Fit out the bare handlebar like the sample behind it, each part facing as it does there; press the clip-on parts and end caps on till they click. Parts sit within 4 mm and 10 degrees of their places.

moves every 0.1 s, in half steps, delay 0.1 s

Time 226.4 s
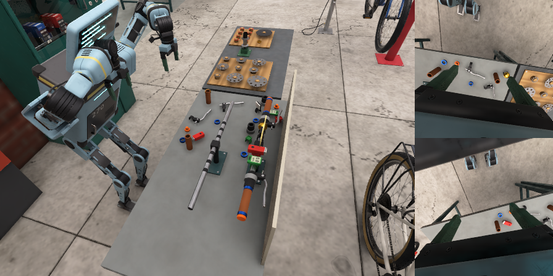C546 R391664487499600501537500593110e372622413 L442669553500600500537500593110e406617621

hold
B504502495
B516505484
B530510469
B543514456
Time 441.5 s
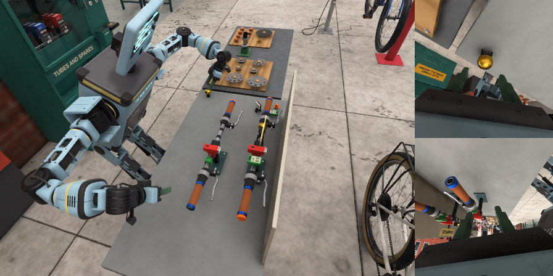C546 R446695372541569559409527531049e352667362 L488730586451586491518500402066e453665634

R484492507
hold
hold
hold
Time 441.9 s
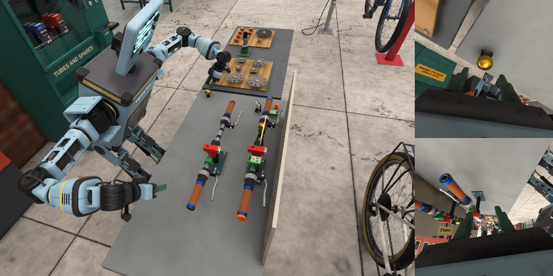C546 R443693374541569560409527531049e348668363 L488730586451587491517500402066e453665634

L500508500500504500500e507494497
L497518501500508500500e510496495
L494534499500508500500e508500495
L487548499e504510498
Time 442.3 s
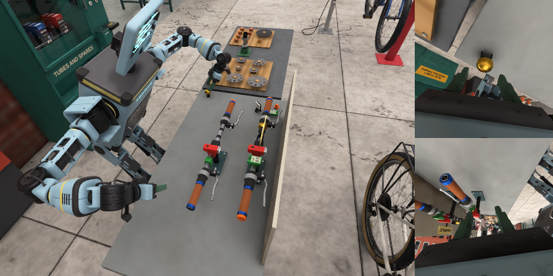C546 R444694374541569560409527531049e348667363 L487732586451587493514500401066e454664633

L489544498e501512498
L493530500e500512500
L497514501
hold
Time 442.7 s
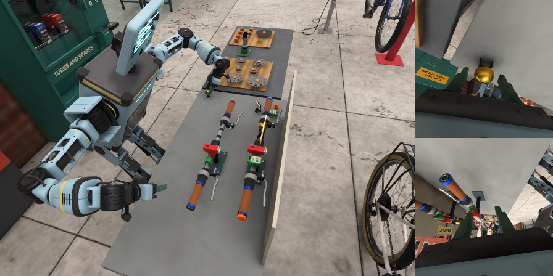C546 R444693374541569560409527531049e348668363 L485740585450586494513500401066e455666633

hold
L498500499500500500460
L500500500500500500460
L500500500500500500460
L500500500500500500460
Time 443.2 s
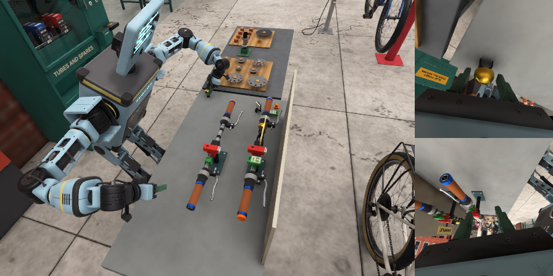C546 R444693374541569560409527531049e348668363 L485740585450587494513500401051e455667633

L500500500500500500490
L500500500500500500490
L500500500500500500490
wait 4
L504486500
L508468498500498500500
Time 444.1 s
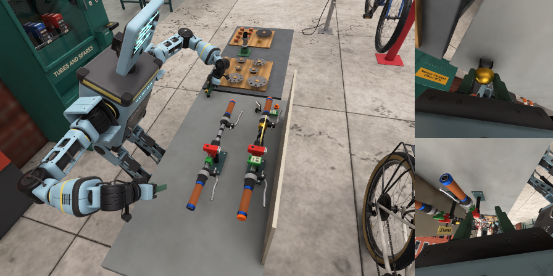C546 R444693374541569560409527531049e348668363 L485740585450587494513500401040e455667633

L514450490501494498500
L518438476501488498500
L518436448501482498500
L518440422502476497500
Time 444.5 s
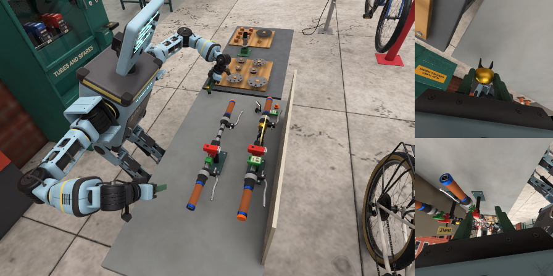C546 R444693374541569560409527531049e348668363 L488731583452587492518500402040e455665633

L516448406502474497500
L515454401502472497500e541474464
L513458397501474498500e541466462
L513460397499474497500
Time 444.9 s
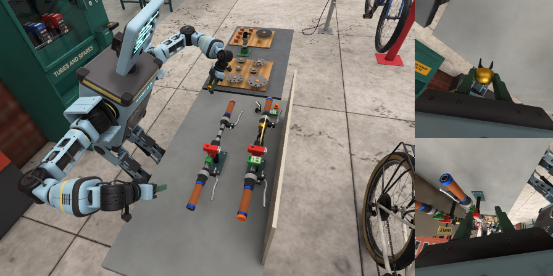C546 R444693374541569560409527531049e348668362 L492719564456589485536502407040e462660627

L513462397501474498500
L513460397501474498500
L513460397498476499500
L514460395498476499500
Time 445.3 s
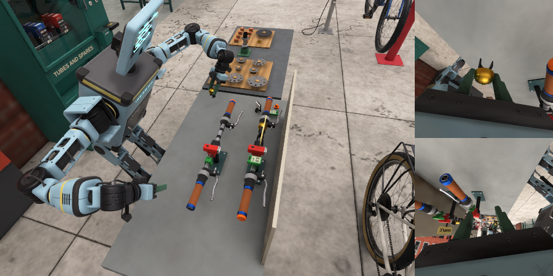C546 R444693374541569560409527531049e348667363 L494711542461590478553502415040e471654617

L514462395500474500500e535464437
L514464395498474499500
L514466395498476499500
L514468395498476499500
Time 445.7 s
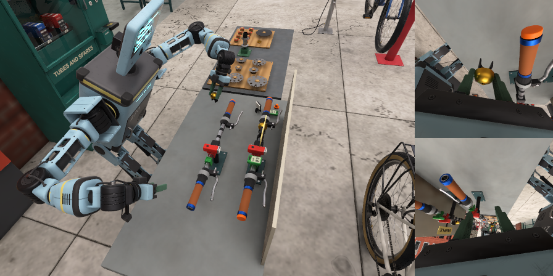C546 R444694374541569560409527531049e348668363 L497703519467590471568501427040e479647603

L515472394496474500500
L514474391496472500500
L516480392496472500500e517476421
L517488390496472500500e513480419
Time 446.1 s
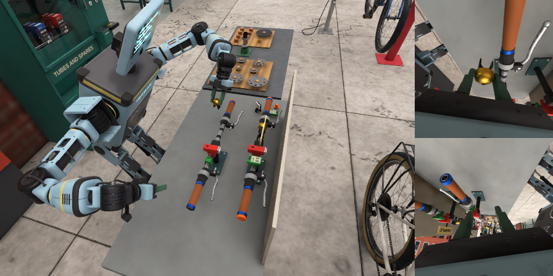C546 R444693374541569560409527531049e348668363 L500696496473589464581500441040e485642587

L516500395494470501500e511490422
L516512404493470503500e510500428
L514522429494474501500
L509526456494480501500
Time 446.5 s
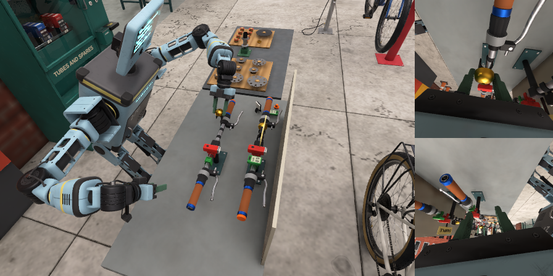C546 R444694373541569560409527531049e348668363 L503696473481588456592500460040e487640570

L506526480497488501500
L501520494499492502500
L501510498
hold
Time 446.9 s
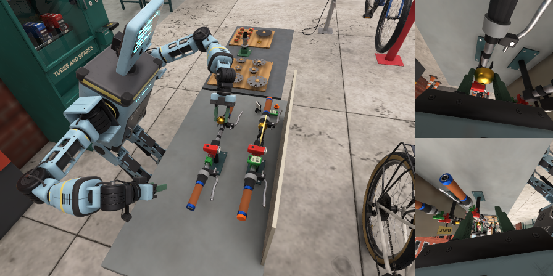C546 R444693374541569560409527531049e348668363 L504701467485586452595500470040e488641565

hold
hold
L501516503
L501530503500502500500
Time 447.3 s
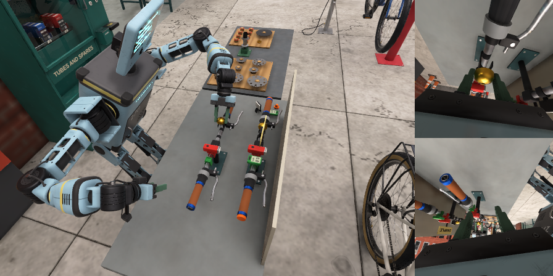C546 R444693374541569560409527531049e348668363 L505702467485586452596500471040e488641565

L502536501
L502532501
L500524500
L500520500
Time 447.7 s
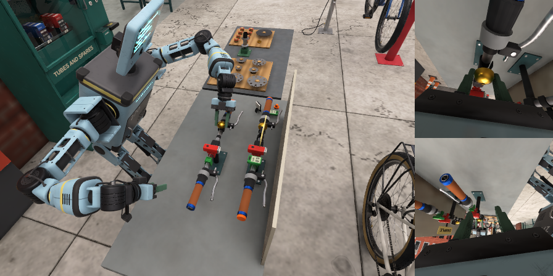C546 R444693374541569560409527531049e348668363 L505709467485586452595500470040e489645565

L501520498
L501524498
L500524500
L500530500
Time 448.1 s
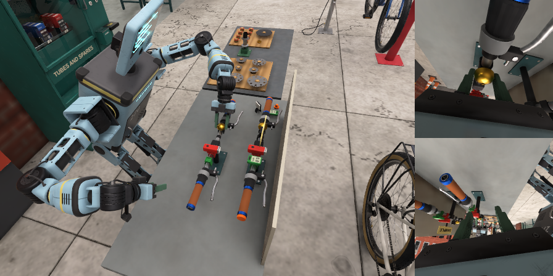C546 R443693374541569560409527531049e348667363 L505711467485586451595500470040e489646565

L500532500
hold
L501530498503500499500
hold
L501528498
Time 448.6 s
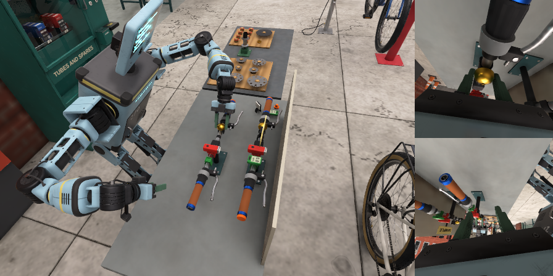C546 R443693374541569560409527531049e348667363 L504712467485586451595499470040e489647565

L500516500500500500500
L501502503500500500516
L499500502
hold
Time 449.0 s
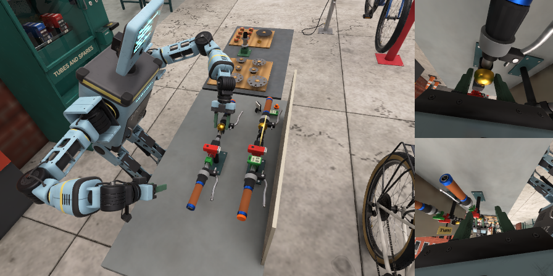C546 R444694373541569560409527531049e348668362 L505712467485586451595500470054e489647565

hold
R500500500 L500498500
hold
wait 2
L504490512
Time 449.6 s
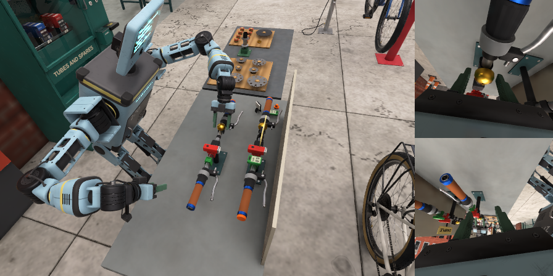C546 R444693374541569560409527531049e348668362 L504712467485586451595499470056e489646566

L510480530
L515466552
L515460571
L508460590
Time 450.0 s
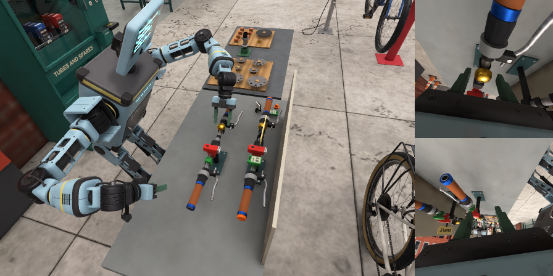C546 R444693373541569560409527531049e348668362 L506707473485586451595499470056e488645571

L499466603
L494472612
L492474611e460496598
L492478599e460496583
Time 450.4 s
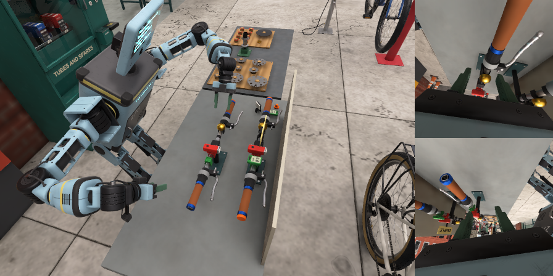C546 R444693374541569560409527531049e348667363 L507700494485586451595499470056e483643591

L494482581e465504568
L498488560
L501494540
L500496519
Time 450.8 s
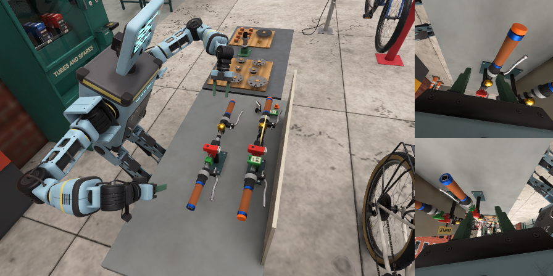C546 R444693374541569560409527531049e348668362 L506696512485586450595499470056e476644607

L499500506
hold
hold
B501502496
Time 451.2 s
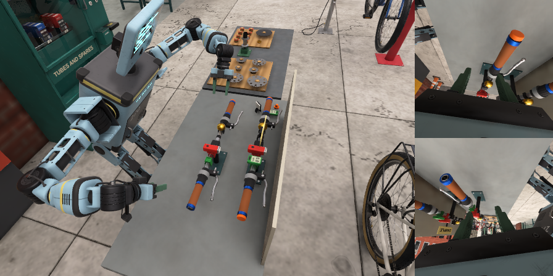C546 R444693373541569560409527531049e348668362 L506695515485586451595499470056e475644608

B503507486
B505515472
B508522458
B511528448
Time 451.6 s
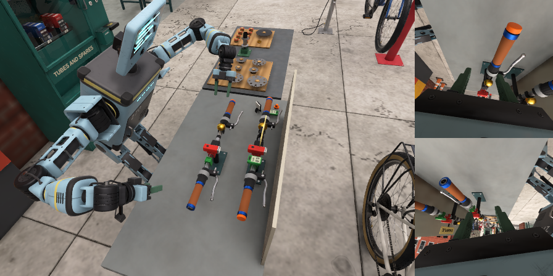C546 R438694373544569558411527536049e344668366 L508695510482586452593499464056e481644607

B513531441
B513532439
B513530440
B511527447
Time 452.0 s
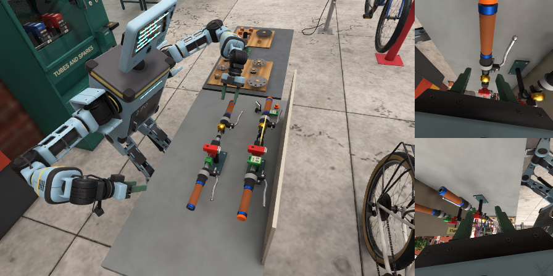C546 R424693375553569549418527551049e330668383 L517695498474586456586500449056e505644597

B509522456
B506516469
B503508484
hold
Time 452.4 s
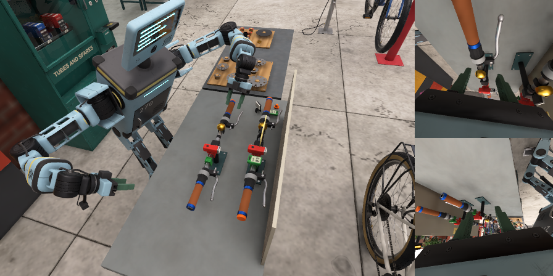C546 R414693377559569542425527560049e320668399 L521695488469586459579500439056e523644587

hold
hold
hold
hold
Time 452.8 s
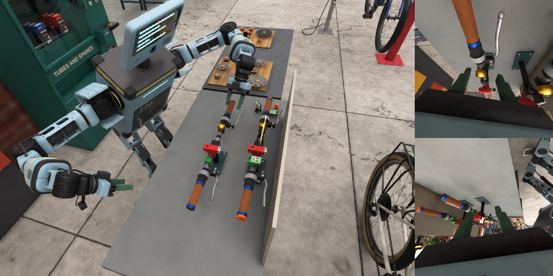C546 R413693377559569542425527560049e320668399 L520695488469586459579500439056e523644586

hold
hold
L514506518501502498500
L533512542503504495500
L550524564507508488500
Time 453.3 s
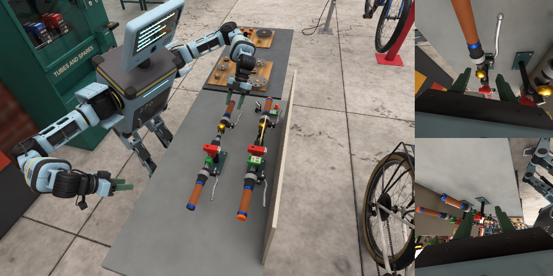C546 R413693377559569542425527560049e320668399 L521696489469586460579499438056e523645587

L561532576511514483513
L564536583514518481500
L563538584517518480500e491508530
L563538584517518480500e490504527
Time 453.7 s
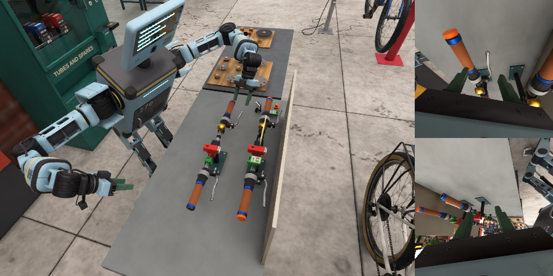C546 R413693377559569542425527560049e320668399 L533702505475592468572496431069e522648595

L566538584517520480500
L567540582517520480500
L566544579517520480500e497528520
L565550574517520480500
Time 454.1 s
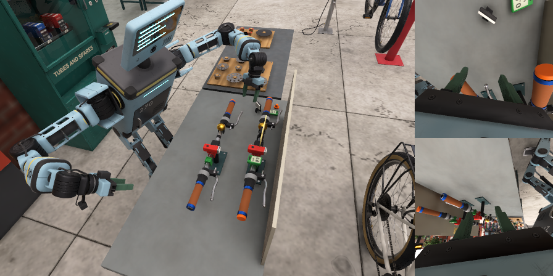C546 R413693377559569542425527560049e320668399 L548710523486597483561495421069e520651601

L560556566518518483500
L547556549516516486500
L532554532512512489500
L517540515507508493500
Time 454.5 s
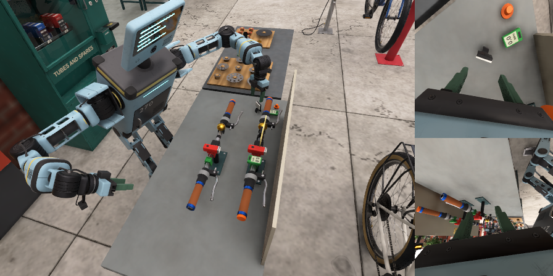C546 R413693377559569542425527560049e320668399 L560722536496600496548498413069e520656603

L506528506505504496500
L502514501
hold
hold
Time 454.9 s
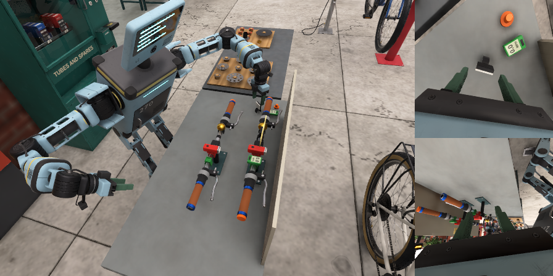C546 R413693377559569542425527560049e320668399 L562728539500600500545500411069e521658602

hold
L503506499498508499500
L504514498498514499500
L504524498500510500500
L503530499
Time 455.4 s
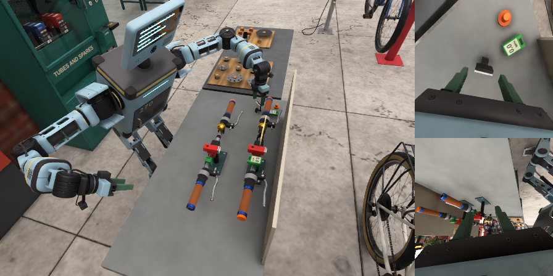C546 R413693377559569542425527560049e320668399 L563730539500600500540499408069e521658602

L500526500
L500518500
hold
hold
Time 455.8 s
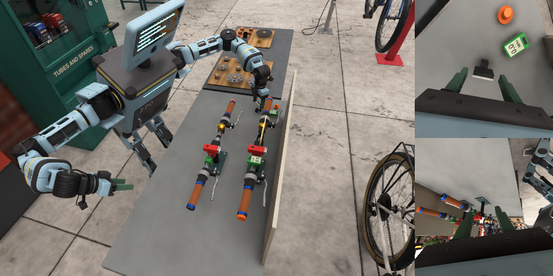C546 R413693377559569542425527560049e320668399 L563735538500600500539500408069e522660601

hold
L500500500500500500460
L500500500500500500460
L500500500500500500460
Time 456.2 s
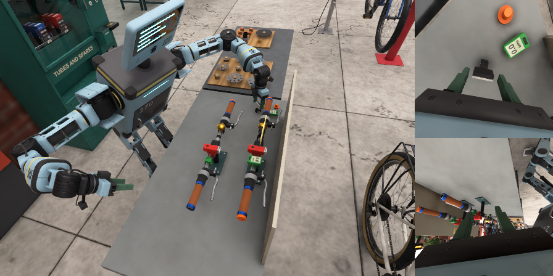C546 R413693377559569542425527560049e320668399 L563735538500600500539500408057e522660601

L500500500500500500460
L500500500500500500490
L499500502500500500490
L499500502500500500490
L500500500
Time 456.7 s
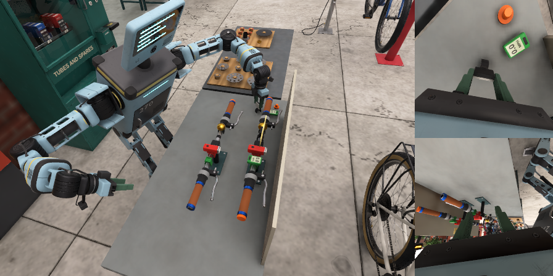C546 R413693377559569542425527560049e320668399 L563735538500600500539500408044e522660601

hold
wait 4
L500484500
L498466499500504500500
L496450491500526500500e497482501
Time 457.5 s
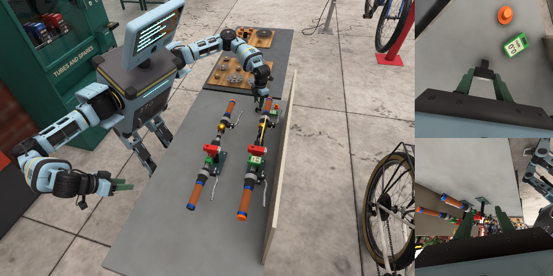C546 R413693377559569542425527560049e320668399 L563733538500600500538500408044e522660601

L492444479500552500500e502478489
L487446461501568498500e506478480
L481456448499572497500e508478472
L476460433499574497500
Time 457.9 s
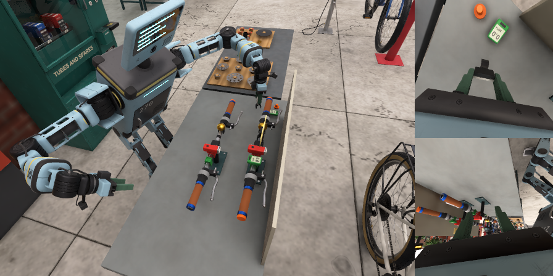C546 R413693377559569542425527560049e320668399 L561722532501600500500500400044e522656599

L475462427499574497500
L470466424499574497500
L467466420499574497500
L465466417498574496500
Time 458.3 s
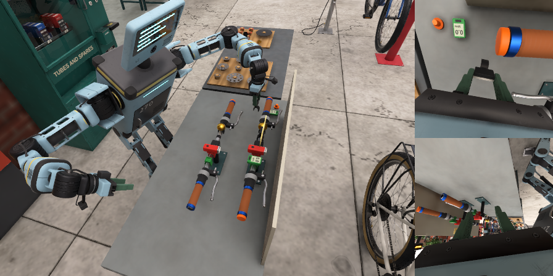C546 R413693377559569542425527560049e320668399 L555714517502600499447500415044e524651590

L463464416498574496500e507474440
L460464416500574496500
L459462415500574496500
L455464417502574497500
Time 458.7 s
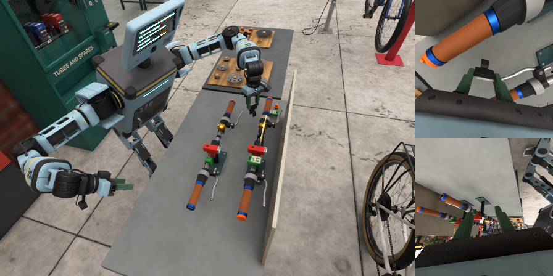C546 R413693377559569542425527560049e320668399 L547706498504600497410502456044e526646577

L454464419502574497500
L451464420502574497500
L451464424502574497500e490482430
L449466428504574498500e485480429
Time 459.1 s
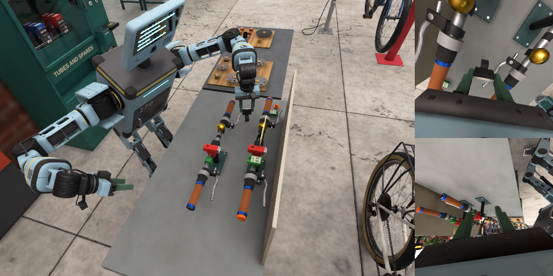C546 R413693377559569542425527560049e320668399 L536698481504600496401504510044e526643562

L446466431504574498500e482482430
L447468438503574499500
L445472444504574500500
L443476452504574500500
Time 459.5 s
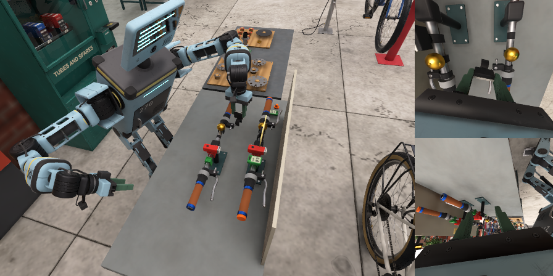C546 R413693377559569542425527560049e320668399 L525691467503600497421504561044e522640547

L441480458504574500500
L443484467503574502500
L443492474503574502500
L446502480502574501500e489502472
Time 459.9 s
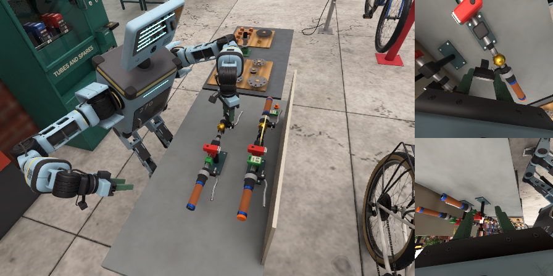C546 R413693377559569542425527560049e320668399 L512687458501600499465501594044e518639536

L453514485502572501500e492506479
L463526491502564501500e498514485
L474536496502554501500
L487534499500540500500
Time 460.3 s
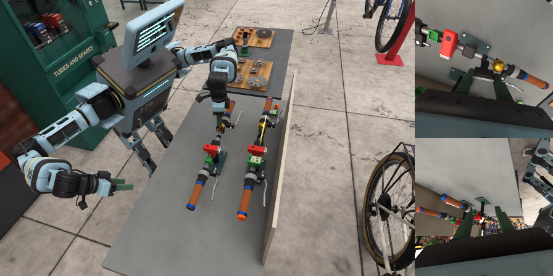C546 R413693377559569542425527560049e320668399 L503691456501600501515499599044e517641531

L496530500500526500500
L500516500500512500500
L500506500500504500500
L500500500
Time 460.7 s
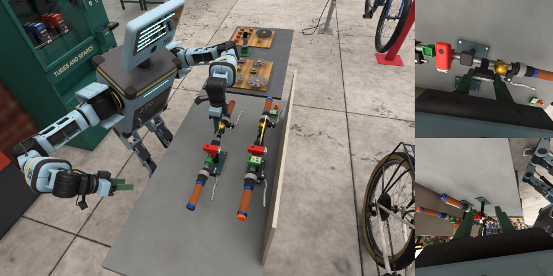C546 R413693377559569542425527560049e320668399 L502696455500600501532499595044e518645531

hold
L500502500
L500516500
L502530501502502501500
L503534499
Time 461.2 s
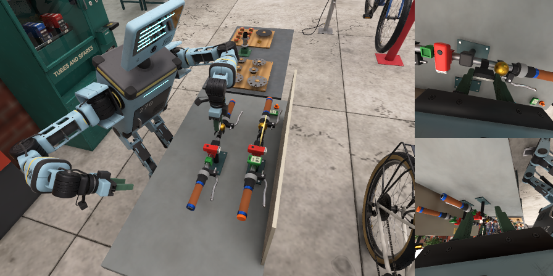C546 R413693377559569542425527560049e320668399 L502698456500600501532499595044e518645531

L503530499
L500526500
L500520500
L500520500
